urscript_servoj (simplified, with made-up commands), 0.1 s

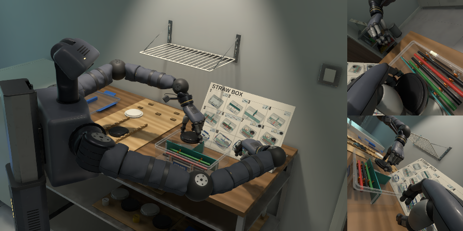R joints 70 37 -51 47 125 -82 -78, 657 -227 916, 9 49 -87, 14 86 50, 26, tips 15 26 124, 24 67 125, 6 67 125, -10 40 66, -22 39 59. L joints 99 28 -100 82 116 -52 -28, 581 24 905, -1 1 -100, -26 97 1, 67, tips 15 8 124, 15 -103 125, 7 -43 70, -10 -41 62, -22 -39 56. Torso joints 579. Base. Camera -247 -1222 1705, 46 78 -43, 87 -48 6
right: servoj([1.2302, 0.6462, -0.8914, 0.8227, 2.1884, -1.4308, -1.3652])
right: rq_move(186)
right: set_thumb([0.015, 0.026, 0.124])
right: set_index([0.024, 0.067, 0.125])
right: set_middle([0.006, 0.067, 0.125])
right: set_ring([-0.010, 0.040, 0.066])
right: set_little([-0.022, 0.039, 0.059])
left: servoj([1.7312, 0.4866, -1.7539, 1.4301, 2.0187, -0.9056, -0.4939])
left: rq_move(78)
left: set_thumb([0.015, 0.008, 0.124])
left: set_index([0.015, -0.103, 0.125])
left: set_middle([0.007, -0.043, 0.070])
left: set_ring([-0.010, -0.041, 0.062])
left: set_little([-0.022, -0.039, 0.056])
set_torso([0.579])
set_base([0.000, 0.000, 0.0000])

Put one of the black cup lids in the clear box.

right: servoj([1.2294, 0.6461, -0.8909, 0.8220, 2.1893, -1.4314, -1.3660])
right: rq_move(185)
right: set_index([0.024, 0.068, 0.126])
right: set_middle([0.006, 0.068, 0.125])
right: set_ring([-0.010, 0.041, 0.066])
right: set_little([-0.021, 0.039, 0.060])
left: servoj([1.6721, 0.3018, -1.6911, 1.1507, 2.0986, -1.0090, -0.7150])
left: rq_move(117)
left: set_thumb([0.015, 0.002, 0.125])
left: set_index([0.015, -0.100, 0.125])
left: set_ring([-0.010, -0.041, 0.061])
left: set_little([-0.021, -0.039, 0.056])
set_base([0.000, 0.000, -0.0003])
